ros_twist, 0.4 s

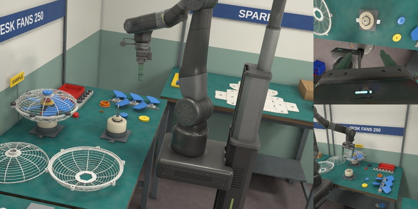R 321 -211 301, -9 15 -98, 14 -98 -16, 87. Base. Camera 60 1419 865, 10 -92 -39, -98 -15 12

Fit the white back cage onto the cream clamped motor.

twist: {linear: {x: 0.120, y: 0.185, z: -0.091}, angular: {x: 0.28, y: 0.10, z: 0.24}}
gripper: {position: 0.029}
cmd_vel: {linear: {x: 0.000, y: 0.000}, angular: {z: 0.000}}
